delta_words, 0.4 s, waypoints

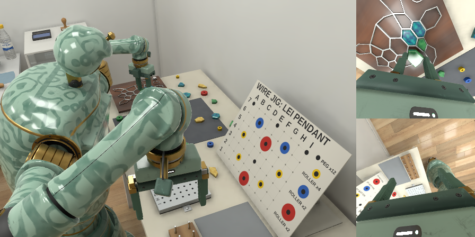R -40 498 445, 0 100 1, -97 1 -23, 110. L -195 763 1376, 2 100 0, 85 -2 -53, 42. Base. Camera 812, -3 56 83, 100 5 0

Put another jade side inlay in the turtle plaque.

R right 0 L right 1 down 7 away 1 ccw 1 close 9 B500500500
